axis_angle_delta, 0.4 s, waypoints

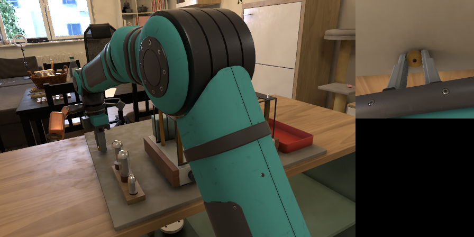R 875 -195 29, 0 0 -100, -98 22 0, 24. Camera 146 176 399, 65 -67 -35, -73 -68 -6

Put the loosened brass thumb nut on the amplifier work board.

position: 0.0 0.0 -0.2; rotation: -0.02 -0.65 -0.76 0.2; gripper: 1.2
